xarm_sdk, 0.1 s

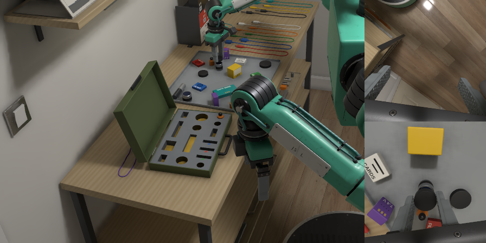R 546 -543 65, -1 0 -100, 44 90 0, 35. L 342 490 344, -1 0 -100, -30 95 0, 110. Base. Camera 295 1333 1118, 19 -79 -59, -98 -16 -10
right.set_servo_cartesian([545.8, -542.5, 65.3, -179.8, -0.5, 153.9])
right.set_gripper_position(268)
left.set_servo_cartesian([342.2, 490.0, 343.7, 179.8, -0.3, -162.7])
left.set_gripper_position(850)
base.move(0.0, 0.0, 0.0)

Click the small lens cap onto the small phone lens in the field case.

right.set_servo_cartesian([544.1, -540.1, 56.4, -179.8, -0.5, 153.9])
right.set_gripper_position(193)
left.set_servo_cartesian([342.3, 489.9, 343.7, 179.8, -0.3, -162.7])
